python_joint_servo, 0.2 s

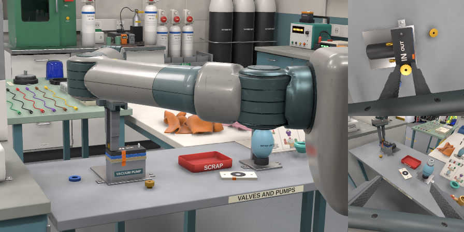R joints 46 28 -19 137 -111 91 16, 535 -60 275, 44 74 -51, 85 -53 -3, 128. L joints 90 62 -89 70 -91 91 -55, 642 589 111, 0 0 -100, -90 -45 0, 27. Torso joints 653. Base. Camera -1016 413 568, 98 0 -22, 0 -100 2
right.servo_j([0.810, 0.484, -0.331, 2.394, -1.932, 1.584, 0.271])
right.gripper.move(0.128)
left.servo_j([1.567, 1.083, -1.550, 1.226, -1.582, 1.580, -0.966])
left.gripper.move(0.027)
torso.move(0.653)
base.move(0.000, 0.000, 0.000)

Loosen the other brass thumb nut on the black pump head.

left.servo_j([1.567, 1.083, -1.550, 1.226, -1.580, 1.583, -0.966])
left.gripper.move(0.000)
